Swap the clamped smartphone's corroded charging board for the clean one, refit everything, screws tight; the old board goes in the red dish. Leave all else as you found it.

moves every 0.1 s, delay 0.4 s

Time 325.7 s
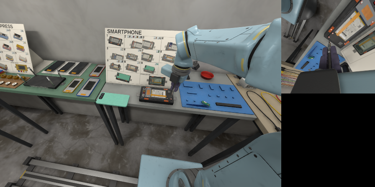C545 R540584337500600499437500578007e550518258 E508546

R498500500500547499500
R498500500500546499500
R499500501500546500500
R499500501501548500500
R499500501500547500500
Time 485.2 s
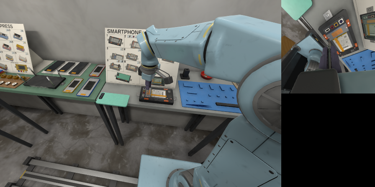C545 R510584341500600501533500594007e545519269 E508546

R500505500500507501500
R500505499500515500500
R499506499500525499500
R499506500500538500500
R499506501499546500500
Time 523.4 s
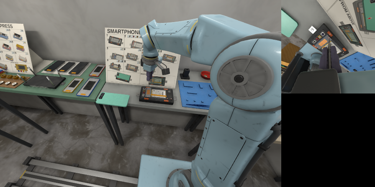C545 R512584357500600501554500584007e544522283 E508546

R502500500500451500500
R502501501500459501500
R500502501499482500500
R500504500500503500500
R499504500500514500500
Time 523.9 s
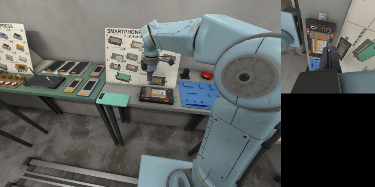C545 R512584357500600500456500590007e547522284 E508546

R499505499500522500500
R499505499500534500500
R499505500500544500500
R498505501499548500500
R498505501499550500500
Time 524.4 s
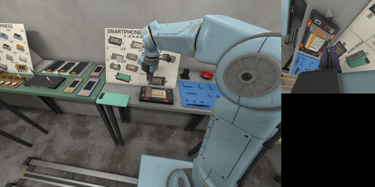C545 R513585357499600500443500582007e547522284 E508546

R498505501500550500500
R498505501500549500500
R499505501500550500500
R499505501500550500500
R499505502500550500500
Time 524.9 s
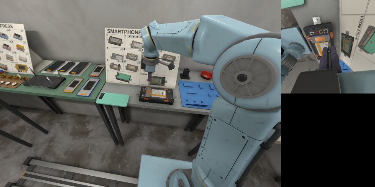C545 R512584357499600500527500596007e545522283 E508546

R499505502500549500500
R499505502500549500500
R499505502500550500500
R500505502500551501500
R501505502500552501500
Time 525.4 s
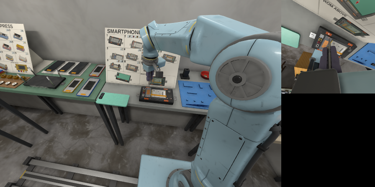C545 R512584358500600501589500545007e543522283 E508546

R501505502500552501500
R501505502500552500500
R501505501500552500500
R501505501500552500500
R501505501500552500500
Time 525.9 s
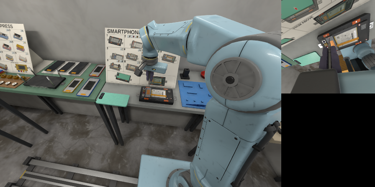C545 R512584358500600501589500454007e542522283 E508546

R501505501500552500500
R502505501500552501500
R502505500501552501500
R501505499501551500500
R501502500500536499500
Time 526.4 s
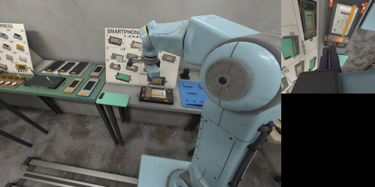C545 R512584359501600500513500401007e540522283 E508546

R501497500500516500500
R501495500
hold
hold
R500500500
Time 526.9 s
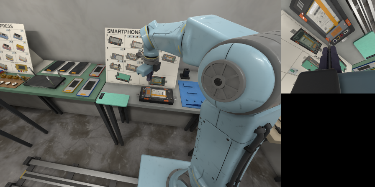C545 R513584358501600499431500428007e539522282 E508546

R500500500500499500500
R499501501500484500500
R499503501499463500500
R499503501499452500500
R499501501500449500500
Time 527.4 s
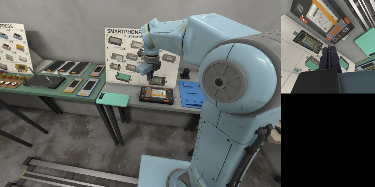C545 R513583358501600500430500429007e539522282 E508546

R498500500500449500500
R498500500499449500500
R498500500499449500500
R499500499500449500500
R499500499500450500500
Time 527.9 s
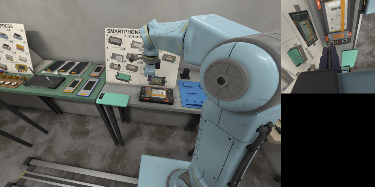C545 R512584359501600500498500400007e540522283 E508546

R499500499500451500500
R499500499500452500500
R500500498500451500500
R499500499500451499500
R500500499500450500500
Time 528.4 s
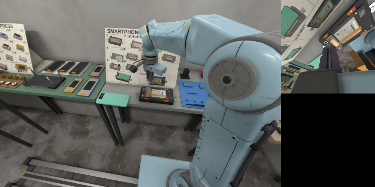C545 R512584358500600501586500448007e542522283 E508546

R500500499499450500500
R501500498500450500500
R500500498500451500500
R501499499500451500500
R501500500500452500500
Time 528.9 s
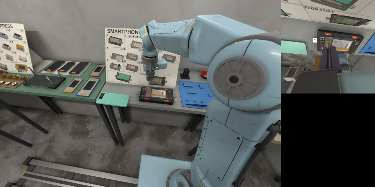C545 R512584358500600501592500539007e543522283 E508546

R501500499500451500500
R502500499500450500500
R502500500499450500500
R501500500499451500500
R501500500500451500500
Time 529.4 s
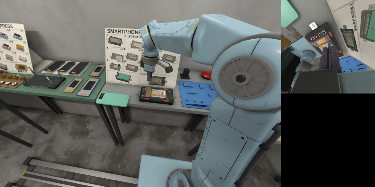C545 R512584357499600501524500597007e545522283 E508546

R501500500500452500500
R501501501500469500500
R500503501500494500500
R500504499500510501500
R500504499500516500500
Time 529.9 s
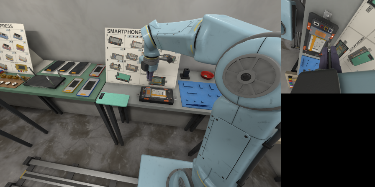C545 R513584357500600500443500582007e547522284 E508546

R499505500499528500500
R499505500499540500500
R499505500499547500500
R498505499500549500500
R498505500500550500500
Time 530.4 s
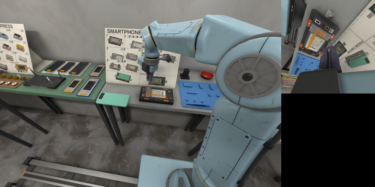C545 R513585357499600500450499587007e547522284 E508546

R498505501499549500500
R498505501499550500500
R498505501500550500500
R498505501500550500500
R499505502499550500500
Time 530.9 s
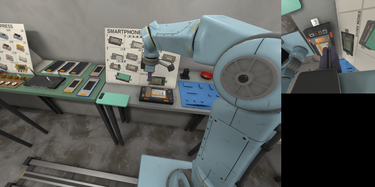C545 R512585357499600501538500593007e545522283 E508546

R500505502499550501500
R500505501500550501500
R499505501500549500500
R500505502499551500500
R500505502499551500500
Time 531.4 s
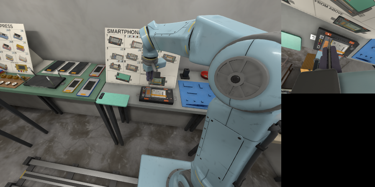C545 R512585358500600501594500534007e543522283 E508546

R500505502500551500500
R501505502500552500500
R501505501500552501500
R502505501500551501500
R501505501500551500500
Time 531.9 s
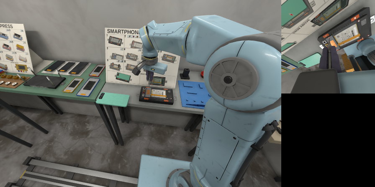C545 R512585358501600501577500436007e541522283 E508546

R501505501500552500500
R501505500501552500500
R501505500501551500500
R501504500500546500500
R500499500500526500500
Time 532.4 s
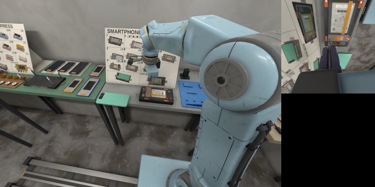C545 R512585359501600500490500400007e539522283 E508546

R500496500501509500500
R500495500
R500498500500500500500
hold
hold
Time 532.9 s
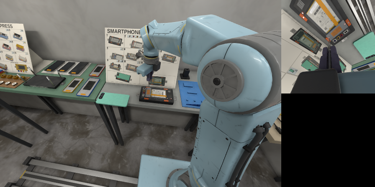C545 R513584358501600499435500424007e539522283 E508546

R500501500500479500500
R499503501499457500500
R499502501499450500500
R499501501500450500500
R499500500500450500500
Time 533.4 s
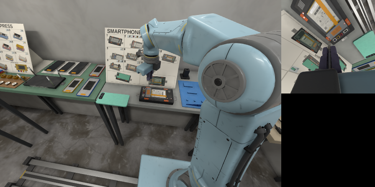C545 R513583358501600500438500421007e539522282 E508546

R498500500499449500500
R498500500499450500500
R499500499500449500500
R499500499500449500500
R499500499500450500500
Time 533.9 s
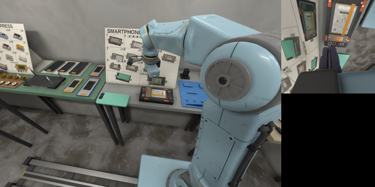C545 R512584359501600500528500404007e540522283 E508546

R499500499500449500500
R500500498500449500500
R500500499499449500500
R500500499500450500500
R500500499500451500500
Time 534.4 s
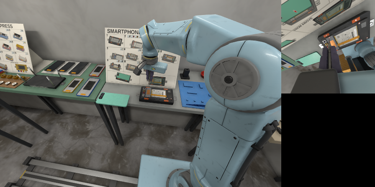C545 R512584358500600501597500477007e542522283 E508546

R500501498500466500500
R500503500500490500500
R500504500500507500500
R500504500500515500500
R500505501500525500500
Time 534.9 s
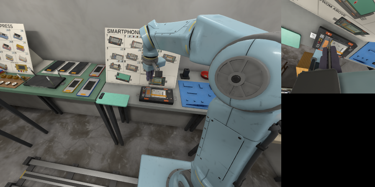C545 R512584357499600501581500559007e544522283 E508546

R500505501500538500500
R500505501500547500500
R500505502499550500500
R500505502499551500500
R501505502499550500500
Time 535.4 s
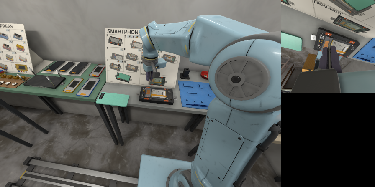C545 R511585358500600502594500533007e543522283 E508546

R501506501500550500500
R501506501500550500500
R501506501500551500500
R502506501499552501500
R502506500500553501500
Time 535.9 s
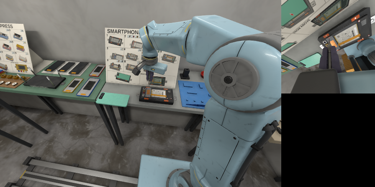C545 R512585358501600501578500437007e541522283 E508546

R501506500500553500500
R501506500499552500500
R501506500499552500500
R501506499500553500500
R501505498501551500500
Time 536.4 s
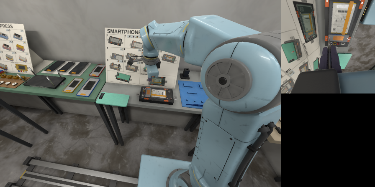C545 R512585359501600501491501400007e540522283 E508546

R500502499500534500500
R500497500499515500500
R500496500
hold
hold
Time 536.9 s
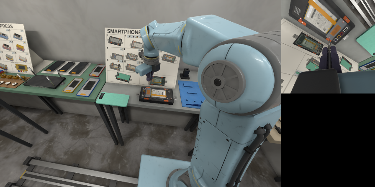C545 R513584358501600500419501442007e538522282 E508546

R500501500500479500500
R499502501500457500500
R499502501500450500500
R498501502499451500500
R499500501499451500500
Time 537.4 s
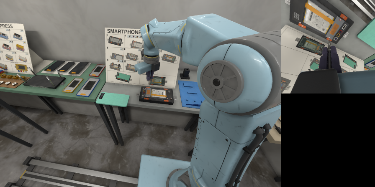C545 R513584358501600499424500434007e538522282 E508546

R499500500500451500500
R498500499500450500500
R498500500499450500500
R499500500499450500500
R499500499500451500500
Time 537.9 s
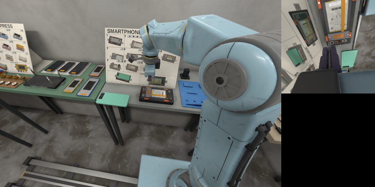C545 R512584359501600500509500400007e540522283 E508546

R499500499500450500500
R499500500499450500500
R499500499499451500500
R499501498500458500500
R500502499501481500500
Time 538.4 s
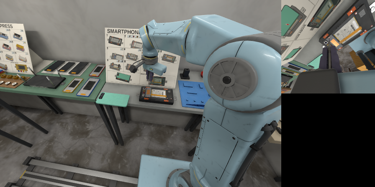C545 R512584358500600501587500450007e542522283 E508546

R500504500500503500500
R500504500500514500500
R500505501500521500500
R500505501500534500500
R500506501500546500500
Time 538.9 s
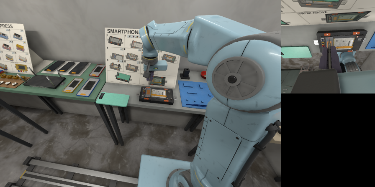C545 R511585358500600501600500501007e543522283 E508546

R501506501500550500500
R502506502499551501500
R502506502499551501500
R501506501500551500500
R501506500500551500500
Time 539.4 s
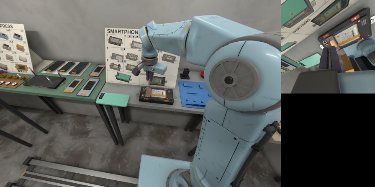C545 R512585358501600502583500444007e542522283 E508546

R501506500500551500500
R501506500500550500500
R501506500500551500500
R502506499500551501500
R501506499500550501500
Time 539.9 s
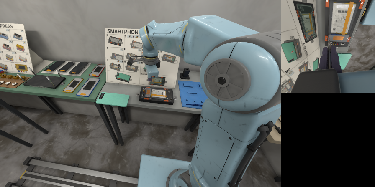C545 R512585359501600500493500400007e539522283 E508546

R501503499500538500500
R500498500499518499500
R500496500500505500500
R500496500
hold
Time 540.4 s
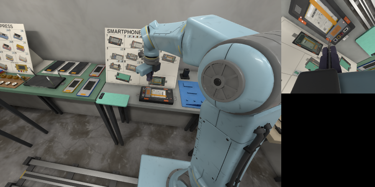C545 R513585358500600500422500437007e538522282 E508546

hold
R500501500500496500500
R500502500500478500500
R499503501500459500500
R499502501500451500500
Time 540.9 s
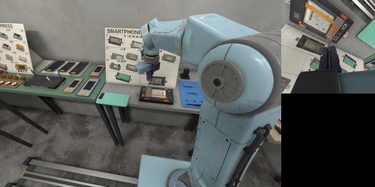C545 R513583358500600499417500444007e538522282 E508546

R499501501499449500500
R499500501499450500500
R498500501499451500500
R498500500500451500500
R499500500500450500500
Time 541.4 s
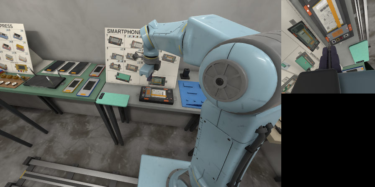C545 R513584358501600500464500407007e539522282 E508546

R499500499500450500500
R499500499500451500500
R499499499500451500500
R499500500499450500500
R498500499499450499500
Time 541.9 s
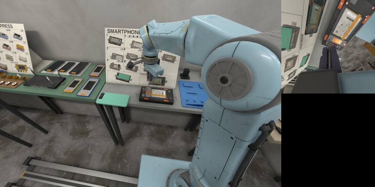C545 R512584359500600501563500422007e541522283 E508546

R499501498500459500500
R500502499500478500500
R500503500500493500500
hold
hold
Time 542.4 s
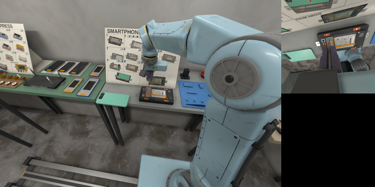C545 R511584358500600501600500501007e543522283 E508546

R500500500
R500499500
R500498500
R500499500500501500500
R500502500500505500500
R500504500500510500500
R500504500500514500500
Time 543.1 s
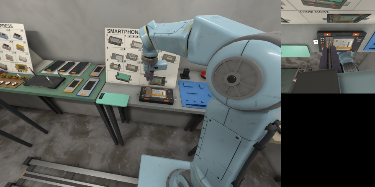C545 R511584358500600501600500507007e543522283 E508546

R500505501500519500500
R500505501500532500500
R500505501500544500500
R500505501500549500500
R501505501500550500500
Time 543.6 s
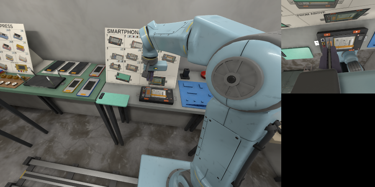C545 R511585358500600501600500494007e542522283 E508546

R501505501500550501500
R501505501500550501500
R501505501499550500500
R501505500500550500500
R502505500500550501500
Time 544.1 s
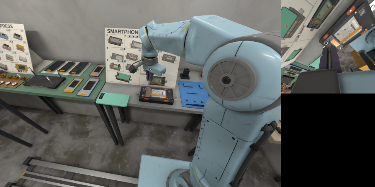C545 R512585358501600501566500425007e541522283 E508546

R502505500500550501500
R501505500500551500500
R500505499501551499500
R500503499501540500500
R500499500500521501500
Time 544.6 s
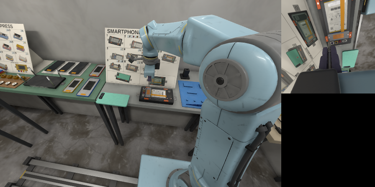C545 R513585359501600500469500405007e539522283 E508546

R500496501
hold
R500498500
hold
hold
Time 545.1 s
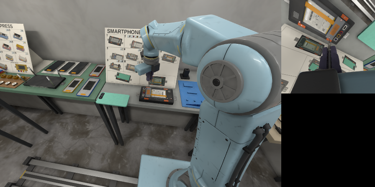C545 R513584358501600499417500444007e538522282 E508546

R500501500500479500500
R500503500500458500500
R500502500500451500500
R499501501499451500500
R498500501499451499500
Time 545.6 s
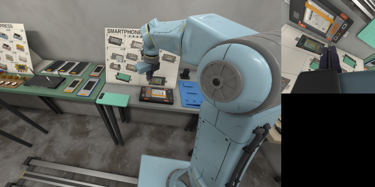C545 R513583358500600499425500434007e538522282 E508546

R498500501500450500500
R498500500500450500500
R499500499500451500500
R498500500499451500500
R499500500499451500500
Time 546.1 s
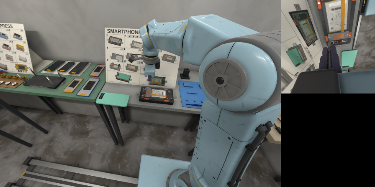C545 R512584359501600500500500400007e540522283 E508546

R499501499500451500500
R499500498500451500500
R499499498500450500500
R500501499500457500500
R500502499500475500500
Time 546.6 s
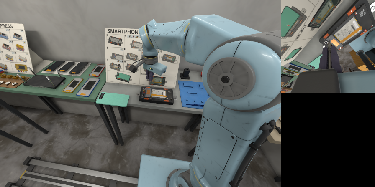C545 R512584358500600501586500449007e542522283 E508546

R499504500
hold
R500502500
hold
hold
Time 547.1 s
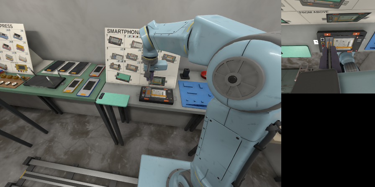C545 R511585358500600501600500506007e543522283 E508546

hold
R500502500500505500500
R500502500500510500500
R500504500500515500500
R500505501500520500500
R500505501500532500500
R500505501500544500500
R500505502500550500500
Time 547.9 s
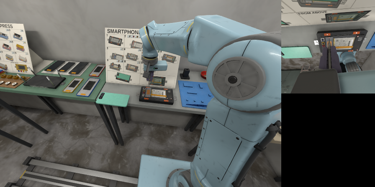C545 R511585358500600501600500496007e542522283 E508546

R501505502499551501500
R501505501500550501500
R502505501500551501500
R501505501500551500500
R501505500500551500500
